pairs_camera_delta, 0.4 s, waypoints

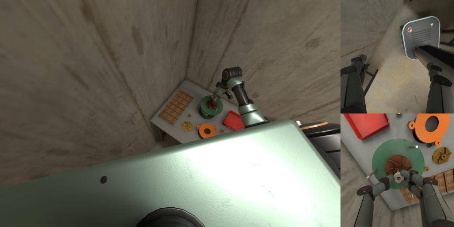R 316 -99 794, 0 43 90, -84 49 -23, 10, tips 0 -13 145, 12 14 146, -12 13 146. L -272 451 686, 0 44 90, 100 4 -2, 126, tips 0 75 146, 12 -74 147, -12 -74 147. Base. Camera 867, 0 -44 -90

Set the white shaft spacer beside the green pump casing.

R: position x=+10 y=+27 z=-46 rotation rx=+0.0 ry=-1.0 rz=-2.1 grip=-10 thumb thumb_x=+0 thumb_y=+17 thumb_z=-8 index index_x=+0 index_y=-12 index_z=-5 middle middle_x=+0 middle_y=-14 middle_z=-5 | L: position x=+0 y=+0 z=+0 thumb thumb_x=+0 thumb_y=+0 thumb_z=+0 index index_x=+0 index_y=+0 index_z=+0 middle middle_x=+0 middle_y=+0 middle_z=+0 | base forward=+0 left=+0 turn_left=+0.0
